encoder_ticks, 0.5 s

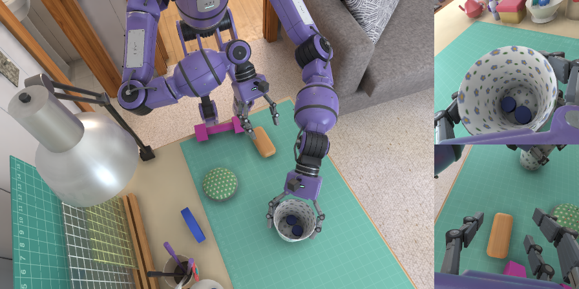R joints 86 43 -59 125 -147 98 80, 569 32 949, 63 9 -77, 15 -99 0, 82. L joints 83 30 -35 54 -122 37 -18, 894 4 900, 69 -47 -55, -62 -77 -11, 108. Torso joints 421. Camera 1051 -153 1786, -49 3 -87, 27 96 -12
3024,2534,1371,3470,375,3162,2954,82,2990,2390,1651,2660,662,2466,1841,108,421

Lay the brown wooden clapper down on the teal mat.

3024,2534,1371,3470,374,3162,2954,82,2992,2388,1651,2655,666,2469,1839,126,421
